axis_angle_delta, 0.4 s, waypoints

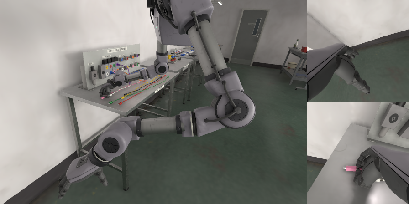R 424 -393 -3, 21 29 -94, 75 -66 -4, 0, tips 15 36 107, 21 53 109, 5 44 69, -11 40 61, -27 38 56. L 311 392 64, 0 0 -100, -100 0 0, 96, tips 15 12 123, 26 -105 124, 5 -106 125, -16 -106 122, -40 -102 103. Base. Camera 143 750 542, -8 -89 -45, -100 6 5

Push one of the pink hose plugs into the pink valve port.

right position: -0.5 -0.7 3.4; rotation: 0.03 -0.04 -1.00 12.4; thumb: 0.1 0.6 -0.1; index: -0.1 -0.6 -0.3; middle: 0.0 0.0 -0.5; ring: 0.0 0.1 -0.4; little: 0.0 0.1 -0.3
left position: 0.0 0.0 0.0
base: 0.0 0.0 0.0
